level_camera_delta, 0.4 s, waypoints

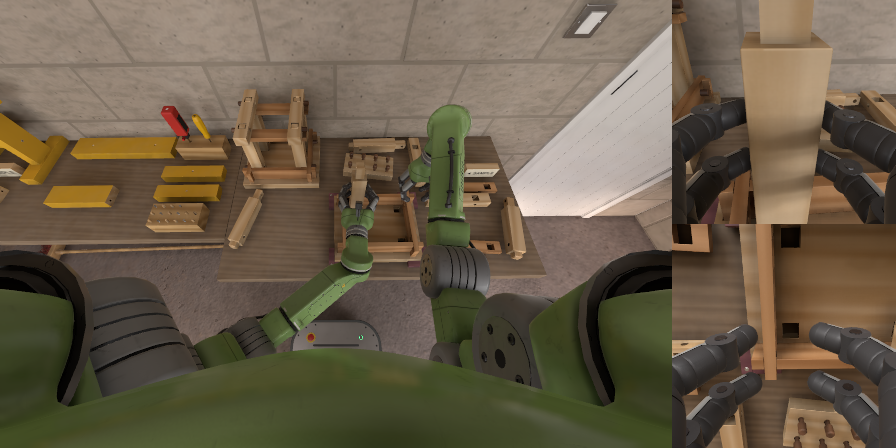R 239 619 418, 0 100 -1, -100 0 -3, 32, tips 18 -24 147, 18 24 146, -18 24 147, -18 -24 147. L 70 637 439, 8 14 99, 100 0 -8, 36, tips 19 24 146, 18 -27 146, -18 -26 146, -18 25 146. Base. Head 0 63. Camera 819, 0 89 45, 100 0 0

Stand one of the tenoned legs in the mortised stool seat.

R500500500500500500499t500500500i500500501m500500500r500500500 L494505504500501500485t500472488i500541480m500540480r500461481 B500500500
